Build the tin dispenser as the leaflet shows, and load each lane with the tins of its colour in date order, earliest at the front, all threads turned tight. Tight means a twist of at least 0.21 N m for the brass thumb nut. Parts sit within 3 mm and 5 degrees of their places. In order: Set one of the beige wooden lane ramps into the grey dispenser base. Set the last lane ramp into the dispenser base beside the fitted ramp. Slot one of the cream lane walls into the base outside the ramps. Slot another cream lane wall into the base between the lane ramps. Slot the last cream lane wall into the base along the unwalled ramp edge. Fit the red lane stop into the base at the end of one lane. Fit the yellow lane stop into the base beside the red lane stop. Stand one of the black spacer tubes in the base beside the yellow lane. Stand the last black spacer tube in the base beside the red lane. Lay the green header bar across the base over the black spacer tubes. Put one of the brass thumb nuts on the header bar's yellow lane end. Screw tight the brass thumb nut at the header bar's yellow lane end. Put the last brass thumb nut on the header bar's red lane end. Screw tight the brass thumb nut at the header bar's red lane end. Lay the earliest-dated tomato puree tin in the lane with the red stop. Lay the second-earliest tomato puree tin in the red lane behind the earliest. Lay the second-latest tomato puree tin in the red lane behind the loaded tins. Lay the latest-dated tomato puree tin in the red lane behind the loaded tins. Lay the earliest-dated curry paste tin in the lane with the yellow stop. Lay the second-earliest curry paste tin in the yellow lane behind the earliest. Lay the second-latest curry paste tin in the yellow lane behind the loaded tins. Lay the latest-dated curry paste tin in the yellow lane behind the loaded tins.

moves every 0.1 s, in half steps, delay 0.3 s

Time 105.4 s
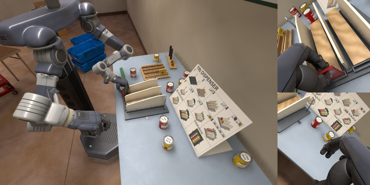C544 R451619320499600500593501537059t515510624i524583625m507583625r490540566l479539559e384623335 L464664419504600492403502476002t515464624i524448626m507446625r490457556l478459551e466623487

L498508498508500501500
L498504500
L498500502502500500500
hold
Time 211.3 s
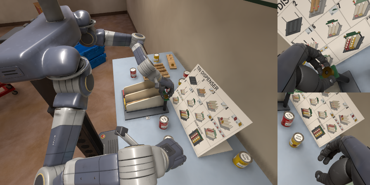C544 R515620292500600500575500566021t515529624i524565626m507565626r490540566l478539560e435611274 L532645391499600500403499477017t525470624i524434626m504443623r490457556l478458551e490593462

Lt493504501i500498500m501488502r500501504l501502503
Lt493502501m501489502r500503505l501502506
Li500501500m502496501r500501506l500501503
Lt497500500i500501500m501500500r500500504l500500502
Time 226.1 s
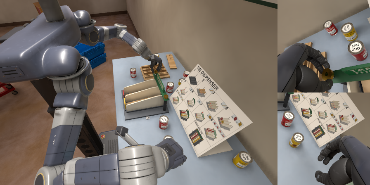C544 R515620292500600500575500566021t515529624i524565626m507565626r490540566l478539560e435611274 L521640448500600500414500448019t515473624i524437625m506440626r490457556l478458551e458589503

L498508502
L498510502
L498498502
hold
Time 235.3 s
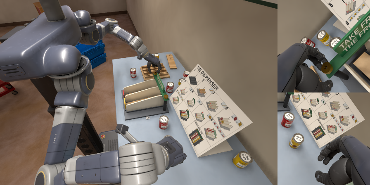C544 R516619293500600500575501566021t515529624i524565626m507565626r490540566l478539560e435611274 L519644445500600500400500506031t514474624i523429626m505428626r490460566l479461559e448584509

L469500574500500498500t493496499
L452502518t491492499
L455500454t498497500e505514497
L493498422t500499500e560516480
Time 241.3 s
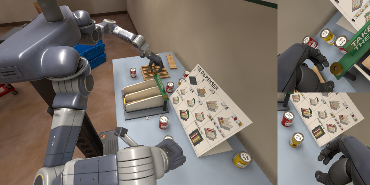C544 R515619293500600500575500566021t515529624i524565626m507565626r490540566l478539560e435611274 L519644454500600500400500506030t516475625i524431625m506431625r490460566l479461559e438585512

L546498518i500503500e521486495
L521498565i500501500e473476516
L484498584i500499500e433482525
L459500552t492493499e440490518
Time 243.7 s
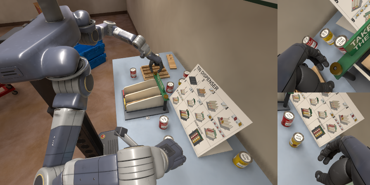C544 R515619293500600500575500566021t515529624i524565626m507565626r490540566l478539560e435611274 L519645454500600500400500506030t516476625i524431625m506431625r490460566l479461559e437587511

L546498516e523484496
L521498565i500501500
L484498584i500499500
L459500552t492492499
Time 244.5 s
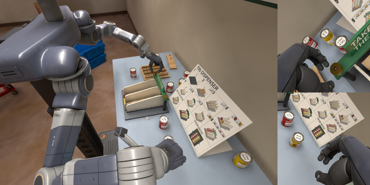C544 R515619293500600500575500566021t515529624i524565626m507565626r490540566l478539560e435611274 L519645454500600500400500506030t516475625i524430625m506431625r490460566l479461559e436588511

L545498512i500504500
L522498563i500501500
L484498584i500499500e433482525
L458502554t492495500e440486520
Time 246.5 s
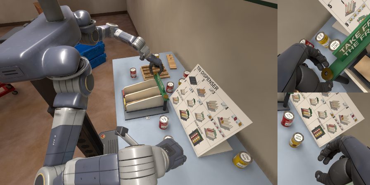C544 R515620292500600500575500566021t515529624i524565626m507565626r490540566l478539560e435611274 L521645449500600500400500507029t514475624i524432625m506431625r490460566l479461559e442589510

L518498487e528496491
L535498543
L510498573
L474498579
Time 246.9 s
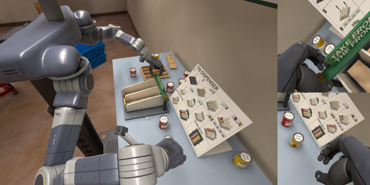C544 R515620292500600500575500566021t515529624i524565626m507565626r490540566l478539560e435611274 L523645443499600500400499507029t515475624i524432625m506431625r490460566l479461559e447590508

L453500539t488495499e447492515
L450500471t494496499
L487498459t499499500
L518498465500496502500
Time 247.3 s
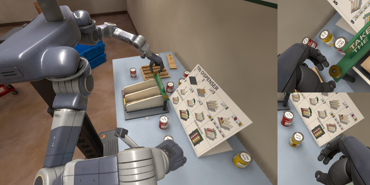C544 R515620292500600500575500566021t515529624i524565626m507565626r490540566l478539560e435611274 L519644454500600500400500506030t516476625i524431625m506431625r490460566l479461559e437588511

L520496469498460500500i502506499
L506496487500416500500i501505499e574546458
L498498498500396500500i501501500e589546444
L499500504500392500500i500499500
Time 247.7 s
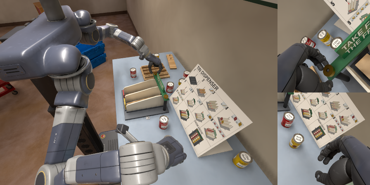C544 R516620292500600500575500566021t515529624i524565626m507565626r490540566l478539560e435611274 L521644449500600500400500492029t515475624i523431625m506431625r490460566l479461559e444592508

L499500504500392500500e586544421
L498500502502400500500e579520428
L496500499502434500500e552498458
L496498499502470500500e529484485
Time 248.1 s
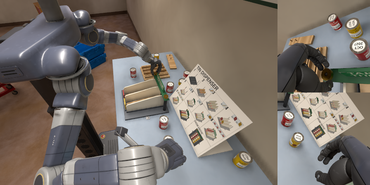C544 R515620292500600500575500566021t515529624i524565626m507565626r490540566l478539560e435611274 L521644448500600499437499423029t515475625i524432625m506431625r490460566l479461559e463603494

L498500502502484500500e521474497
L498502502500484500500e521470495
L500502502500488500500
hold
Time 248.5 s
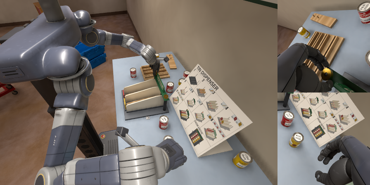C544 R515620292500600500575500566021t515529624i524565626m507565626r490540566l478539560e435611274 L521644448500600500466500406029t515475625i523432625m506431625r490460566l479461559e471600488

hold
hold
hold
hold
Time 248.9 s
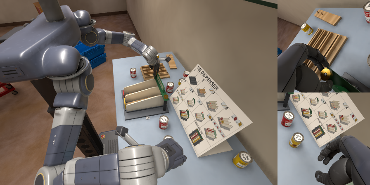C544 R515620292500600500575500566021t515529624i524565626m507565626r490540566l478539560e435611274 L521645448500600500471500404029t515475625i523432625m506431625r490460566l479461559e473598488

L496498501
L496498499
hold
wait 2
Lt500494500i500504500m500505500
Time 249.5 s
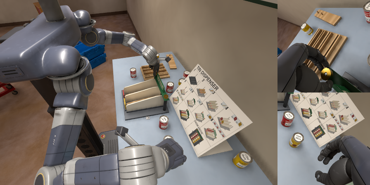C544 R515620292500600500575500566021t515529624i524565626m507565626r490540566l478539560e435611274 L521644448500600500471500404029t515475625i523432625m506431625r490460566l479461559e473598488

hold
Lt500494500i500504500m500505500
Lt500500499i500504500m500505500
Lt501493498i500502500m500503499
Lt502480493i499508497m500509496r500499498l500500498
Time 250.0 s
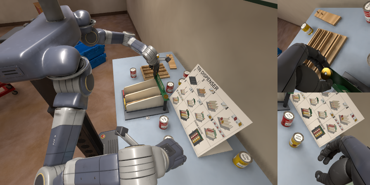C544 R515620292500600500575500566021t515529624i524565626m507565626r490540566l478539560e435611274 L521644448500600500471500404022t515473625i524435626m506436626r490460566l479461559e473598488

Lt504467487i498513495m499513493r500500497
Lt504465486i498515495m499515493l501500497
L498498502500512500500t505467486r500500497e500476514
L498498502500534500500i498515495r500500497l501499498e495452532
L498500502500550500500l500500498
L500498502498554500500r500500497l500500498e468468543
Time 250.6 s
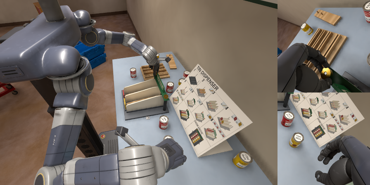C544 R515620292500600500575500566021t515529624i524565626m507565626r490540566l478539560e435611274 L521644448500600500467500406018t514470624i524436625m506437625r490460563l479460556e473596489

L500498502498556500500t500469487i498517494m500513494l500500498
L500500500500556500500
L502498500500548500500t495469487m500511495r499499498l500499498
L502498498498534498500
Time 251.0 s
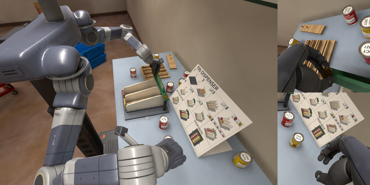C544 R515620292500600500575500566021t515529624i524565626m507565626r490540566l478539560e435611274 L520645448500600500433500425017t521469624i524435625m505439624r491460559l479460554e467588497

L502498498498524498500t491470487r500499498l500499498
L502498498500520498500
L502498498500520500500
L502498498500520500500t489470487r499499499
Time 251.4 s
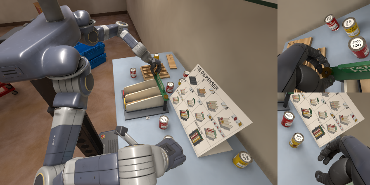C544 R515620292500600500575500566021t515529624i524565626m507565626r490540566l478539560e435611274 L520645448500600500416500446015t523468624i525435625m505440624r490459557l478459552e460586503

L503498496500520498500
L503498496498520498500
L503498496498520500500t488470486r500498499l500499500
L503498496500520500500
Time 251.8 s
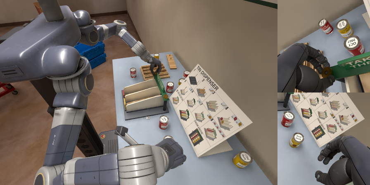C544 R515620292500600500575500566021t515529624i524565626m507565626r490540566l478539560e435611274 L520645448500600501410500457015t522468624i525435625m505440624r490458556l478459551e457584505

L503498496500522498500t487470486
L501498496498522498500
L501498496498530500500
L503498496500544500500t486470486
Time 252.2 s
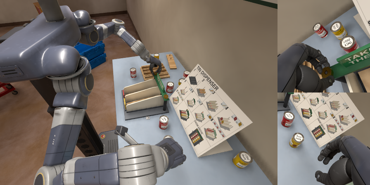C544 R515620292500600500575500566021t515529624i524565626m507565626r490540566l478539560e435611274 L520645448500600500405500470015t522468624i525435625m505440624r490457556l478458551e454583507

L503496496500542498500e475470514
L498498500500496500500
hold
L500500498
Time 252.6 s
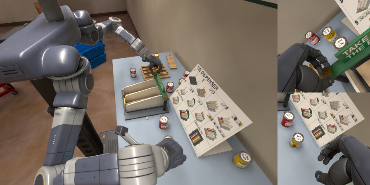C544 R515620292500600500575500566021t515529624i524565626m507565626r490540566l478539560e435611274 L520645449500600500400500494016t521469624i525435625m504441624r490457556l478458551e448579510

hold
hold
Lt494474490i497515495m501508496
Lt495489496i499507498m501504498
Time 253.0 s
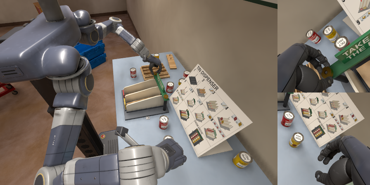C544 R515620292500600500575500566021t515529624i524565626m507565626r490540566l478539560e435611274 L520645449499600501401499485016t518469624i525435625m504440624r490457556l478458551e450580509

Lt500501500i500499500m500499500
Lt499502500i500498500m500498500
Lt499502500i500497500m500496500
Lt498503500i500496500m500495501
Lt497504500i500496500m501493501r500502504l501502502
Lt496504500i499499500m501493501l500501503
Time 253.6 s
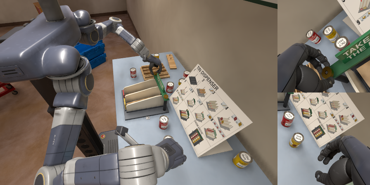C544 R515620292500600500575500566021t515529624i524565626m507565626r490540566l478539560e435611274 L520645449499600501401499485021t520472624i525433625m504439624r490457556l478458551e450580509

Lt497502500m501496501r500502507l501502506
Lr500500504l500501503
Lt499500500m501500500r500500504l501502503
Lr500500502l501501503
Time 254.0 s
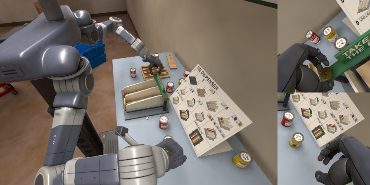C544 R515620292500600500575500566021t515529624i524565626m507565626r490540566l478539560e435611274 L521645448499600500401499486030t517476624i525430625m505431625r490459559l478459553e450580509

Lr500500502
Lr500500502l500500502
L498498500
L498496498r500501501l500500501
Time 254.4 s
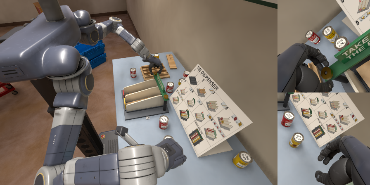C544 R515620292500600500575500566021t515529624i524565626m507565626r490540566l478539560e435611274 L520645448499600500401499486031t515476624i524430625m506431625r490459565l479461559e450580509

L500496498498500498500r500501501
hold
L498500500
hold
Lt500498500i500503500m500502500
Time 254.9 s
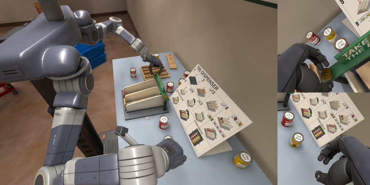C544 R515620292500600500575500566021t515529624i524565626m507565626r490540566l478539560e435611274 L521644448500600500401500486031t515476624i524430625m506431625r490460566l479461560e449580509

Lt500495500i500505500m500505500
Li500505500
Lt500496500i500505500m500505500
Lt500501500i500505500m500505500
Li500503500m500500499
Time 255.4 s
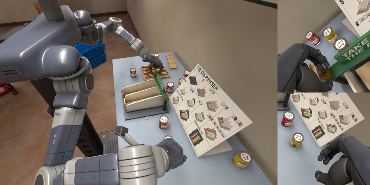C544 R515620292500600500575500566021t515529624i524565626m507565626r490540566l478539560e435611274 L521644448500600500401500486024t515473624i524435625m506434625r490460566l479461560e450581509

Lt500489497i499505498m500505498r500500499l500500499
Lt502475492i498509496m499510495r500500497l500500498
L496498501500502500500t504465486i497515494m499515493l501500497
L498498502500518500500r500500497
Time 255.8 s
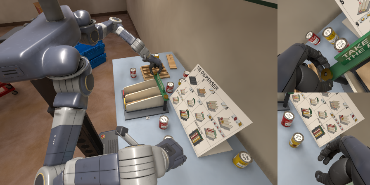C544 R515620292500600500575500566021t515529624i524565626m507565626r490540566l478539560e435611274 L521644448500600500401500486022t515474624i524437626m506436625r490460566l479461560e450581509

L498498502500540500500t503469487i497516494m500516493r500500497l501499497
L498498502500552500500t501472489i498514495m500513495r500500497
L498500500500556500500t499469487i498517494m500514494r500500497l500500498
Re502502500 L496498499500556500500t496469487r500500497l500500498e493440503
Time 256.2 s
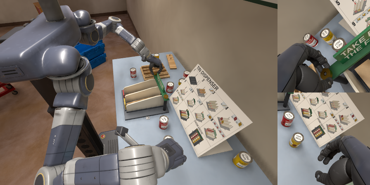C544 R515620292500600500575500566021t515529624i524565626m507565626r490540566l478539560e435611274 L521645448500600500400500501018t519470624i524437625m506437624r490460562l479461556e447578510

L494498497500556500500t494468487m500511495l500500498
L495498495498550500500t494469487i497519493r500499497l500499498
L497498495498544500500
L497498493500530500500t493471487i496520493l500499499
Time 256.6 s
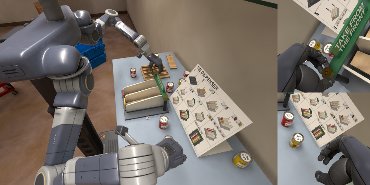C544 R516620292500600500575500566021t515529624i524565626m507565626r490540566l478539560e435611275 L521645449499600500409499542016t522469624i525436626m505440624r490460559l479460553e445566511

L495498493500514500500
Lt490471487r499499499l500499499
hold
L498498498500500500500
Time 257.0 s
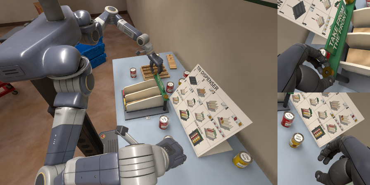C544 R515620293500600500575500566021t515529624i524565626m507565626r490540566l478539560e435611275 L521645449500600500420500560015t523468624i526435626m505441624r490459557l478459552e445565511

Lt489471487m501508496r500498499
hold
Lt487471487
L498500500500500500500
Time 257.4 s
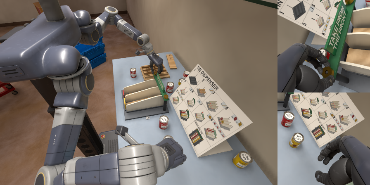C544 R515620292500600500575500566021t515529624i524565626m507565626r490540566l478539560e435611274 L521645449500600500419500559015t522468624i526435626m505441624r490458556l478459551e445565511

hold
hold
Lt487471486
hold
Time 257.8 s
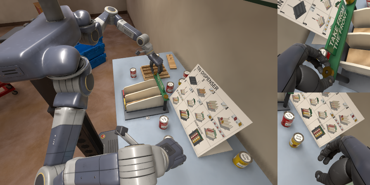C544 R515620292500600500575500566021t515529624i524565626m507565626r490540566l478539560e435611274 L521645449500600500419500558016t521469624i526435626m506441624r490457556l478459551e444565511

Lt493483494i497511496m500504498
Lt500498500i500501500m500501500
Lt501501500i500499500m500498500
Lt500502500i500498500m500497500
Lt499503500i500497500m500495500
Lt498504500i499495500m500492501r500501502l500501502
Lt495505500i499497500m501491501r500502504
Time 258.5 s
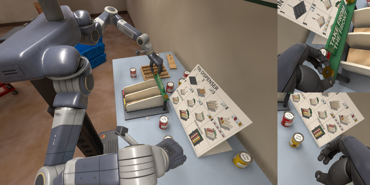C544 R515620292500600500575500566021t515529624i524565626m507565626r490540566l478539560e435611274 L521645449500600500419500559020t522472624i526433626m505440624r490457556l478459551e445565512

Lt495503500i498499499m501494501r500504505l501502505
Lt496501500i499501499r500501506l501501503
Lr500500504
Li499501500r500499503l500500502
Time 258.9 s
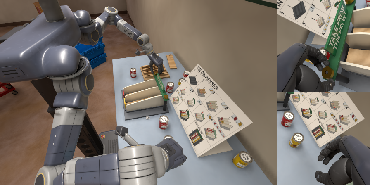C544 R515620292500600500575500566021t515529624i524565626m507565626r490540566l478539560e435611274 L521645449500600500419500559031t518476624i525429626m506431625r490459559l478460554e445566511

Lt499500500r500500502
Lr500500502
Lr500500502l500500502
hold
L496496497500502500500
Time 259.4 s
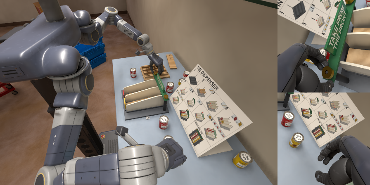C544 R515620292500600500575500566021t515529624i524565626m507565626r490540566l478539560e435611274 L521645449500600500419500559031t515476624i523431625m506430625r490459565l478461558e445566512

L492492488500504500500l501500501
L490492486500494500500e504494499
L493496493500472500500e498510502
L496498497500452500500e493538505
L498498500500446500500
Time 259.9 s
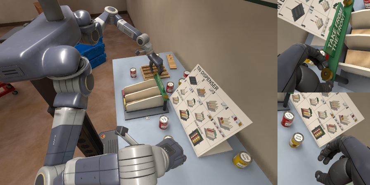C544 R515620292500600500575500566021t515529624i524565626m507565626r490540566l478539560e435611275 L520644447500600500419500558031t515476624i523431625m506430625r490459566l479461559e445565511

L500498502500438500500
L500500500500422500500
L500498500500410498500m500501500e551560474
L500498500502402498500
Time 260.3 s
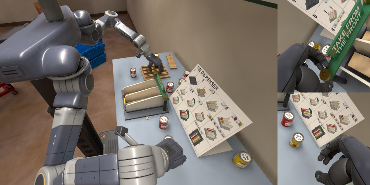C544 R515620292500600500575500566021t515529624i524565626m507565626r490540566l478539560e435611274 L520644447499600500402499521031t515476624i523431625m506430625r490459566l479461559e444574511

L500498500502396500500e593548443
L500500500500394500500
L498500500502398500500e581540431
L494502499502420502500e567508442
